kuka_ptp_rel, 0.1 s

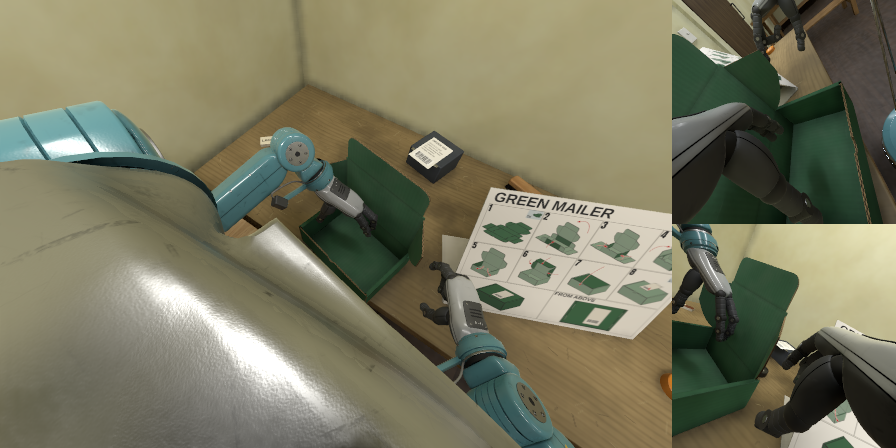R joints 24 36 -77 124 -21 -43 74, 322 28 150, 23 48 -85, 78 43 45, 42, tips 15 7 124, 15 86 125, 6 43 74. L joints -10 27 7 122 58 -85 -49, 317 253 121, 0 0 -100, -49 87 0, 96, tips 15 12 123, 21 -106 124, 4 -106 125. Torso joints 418. Base. Head 45 60. Camera 83 47 658, 36 36 -86, 71 -71 0

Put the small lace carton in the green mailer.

R: GRIP(57.7)
R: SET_thumb({thumb_x 0.0, thumb_y -7.1, thumb_z 0.0})
R: SET_index({index_x 2.0, index_y 3.1, index_z 0.0})
R: SET_middle({middle_x -1.0, middle_y 11.0, middle_z 21.0})
